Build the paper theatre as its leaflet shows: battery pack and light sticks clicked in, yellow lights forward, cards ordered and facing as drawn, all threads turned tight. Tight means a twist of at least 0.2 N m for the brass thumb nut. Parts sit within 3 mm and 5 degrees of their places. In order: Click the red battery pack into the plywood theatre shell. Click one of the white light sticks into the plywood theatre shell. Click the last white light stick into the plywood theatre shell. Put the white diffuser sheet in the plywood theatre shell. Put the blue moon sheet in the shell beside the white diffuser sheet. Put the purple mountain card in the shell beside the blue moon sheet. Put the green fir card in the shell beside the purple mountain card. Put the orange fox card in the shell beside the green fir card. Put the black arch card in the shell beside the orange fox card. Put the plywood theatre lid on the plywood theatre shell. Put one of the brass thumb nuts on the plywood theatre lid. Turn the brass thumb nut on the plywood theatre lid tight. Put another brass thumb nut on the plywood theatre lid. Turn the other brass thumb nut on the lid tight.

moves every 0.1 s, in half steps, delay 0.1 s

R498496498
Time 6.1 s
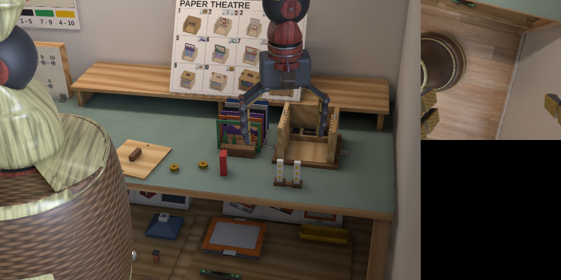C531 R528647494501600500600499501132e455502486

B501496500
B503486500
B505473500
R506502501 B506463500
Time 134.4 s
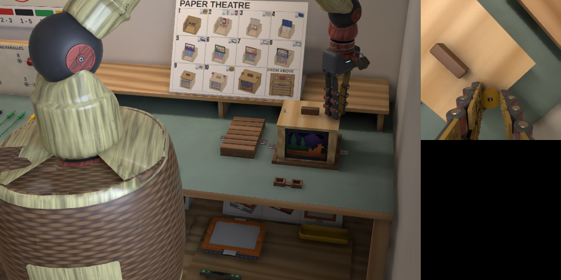C531 R576689596501600500589499546023e509555546

R496496500500620500500
R496496500500620500500
R498496500500620500500
R498496500500618500500
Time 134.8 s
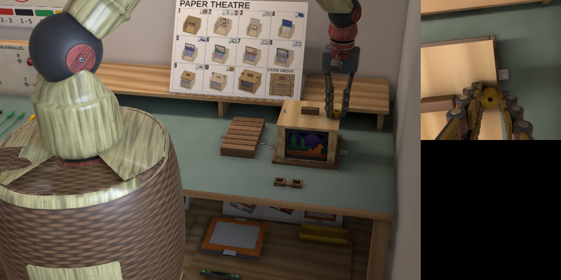C531 R576689596501600500591500459023e508555546

R498496500500618500500
R498496500500620500500
R498496500500620500500
R498496500500618500500
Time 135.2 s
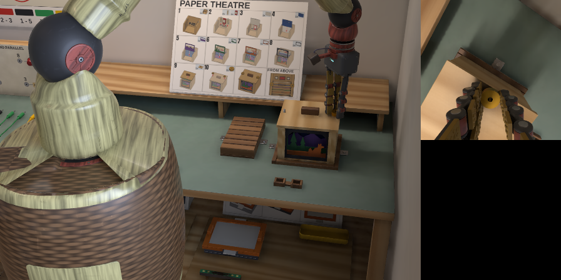C531 R576689596500600500524500403023e509555546

R498496500500618498500
R498496500500620498500
R500496500500620500500
R500496500500620500500
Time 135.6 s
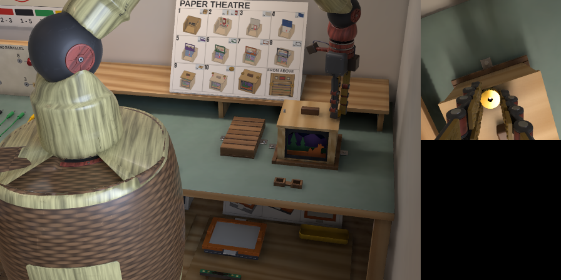C531 R576689596501600500449501414023e508555546

R500496500500620500500
R500496500500618500500
R500496500500618500500
R500496498500620500500
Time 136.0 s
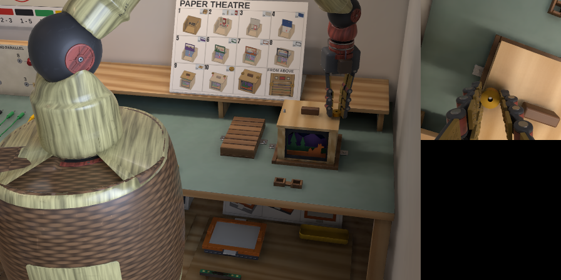C531 R576689597500600500401500487023e509555546

R500496498500620500500
R500496498500588500500
R498496498500540500500
hold
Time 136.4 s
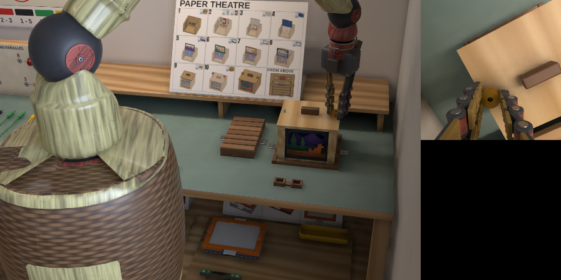C531 R576689597500600501424500565023e509555546

hold
R498496498500498500511
hold
hold
hold
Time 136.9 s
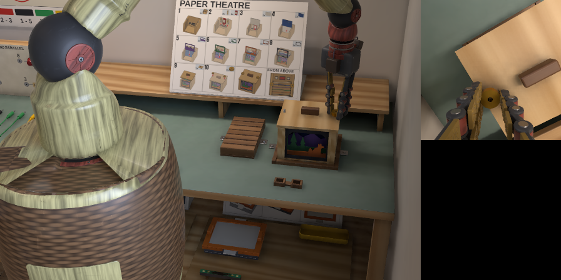C531 R576689597500600501424500565023e509555546

hold
hold
R498496498500490500500
R498496498500448500500
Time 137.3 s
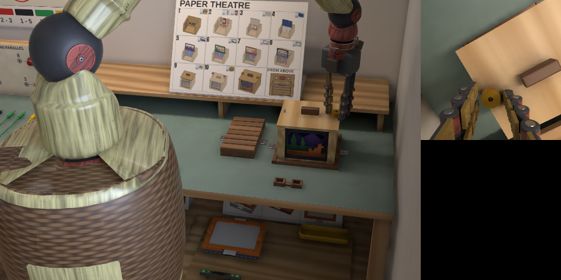C531 R576689597500600500424500565034e509555546

R498494498500404498500
R498494498500386498500
R496496498500384500500
R496496498500384502500
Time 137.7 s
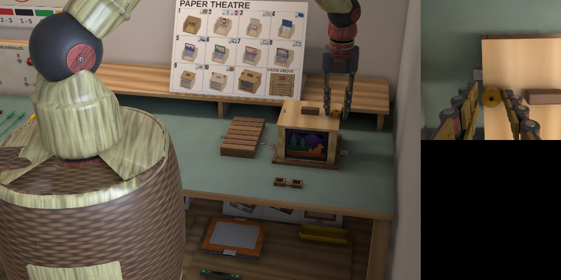C531 R576689597501600500401501512034e508555546

R498496498500384500500
R498496498502384500500
R498496498500384500500
R498494496500384500500
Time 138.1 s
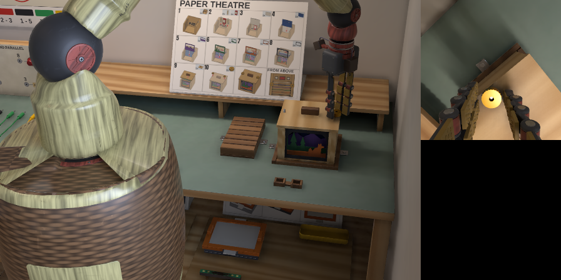C531 R576689597501600500421501439034e508555546

R498496498500384500500
R498496498500384500500
R496496498500384500500
R498494498500384500500
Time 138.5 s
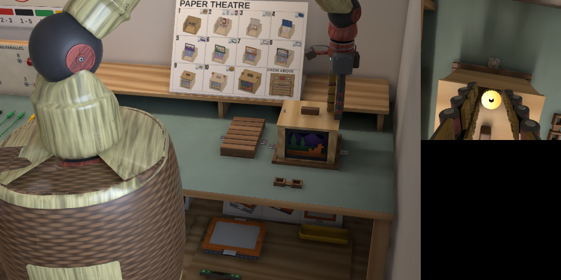C531 R576689597501600500507500400034e508555546

R498496498500382500500
R498496498500382500500
R496496498500396500500
R498496498500438500500
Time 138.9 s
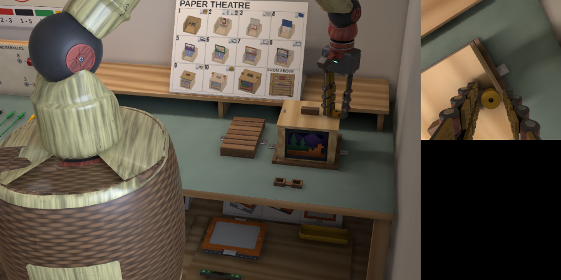C531 R576689597501600500581500442034e509555546

R498496498
R498496498500498500500
hold
R496496498500500500479
hold
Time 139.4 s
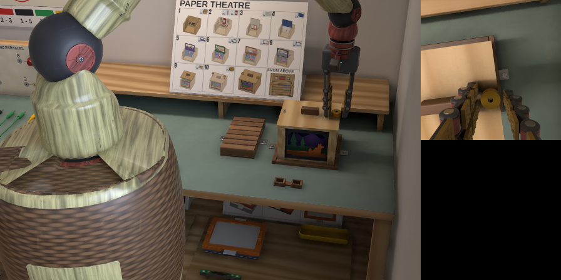C531 R576689597500600500594500466034e509555546

hold
hold
hold
hold
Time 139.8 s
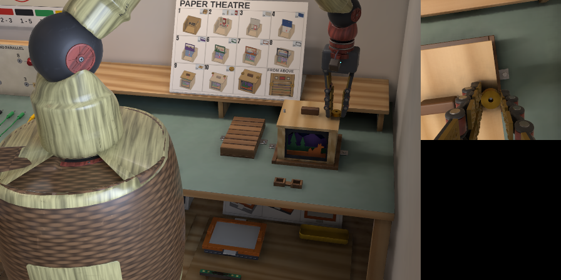C531 R576689597500600500594500467024e509555546

hold
hold
R498496498500508500500
R498496498500544500500
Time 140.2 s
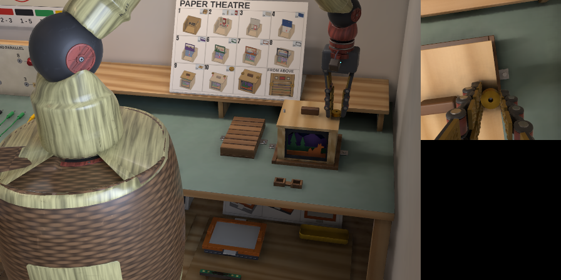C531 R576689597500600500594500466023e508555546

R498496498500578500500
R498496498500592500500
R498494498500594500500
R498494498500594498500
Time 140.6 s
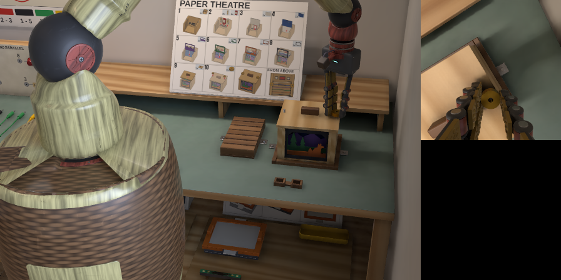C531 R576689597500600500574500433023e509555546

R498494498500594498500
R498494500500594500500
R498494500500588500500
R498494500500568498500
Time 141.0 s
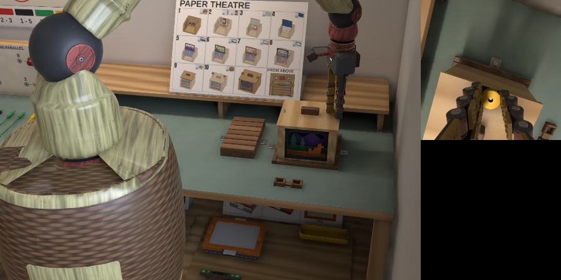C531 R576689596500600500503500400023e509555546

R498494500500548498500
R498494500500540500500
R498494500500538500500
R498494500500538500500
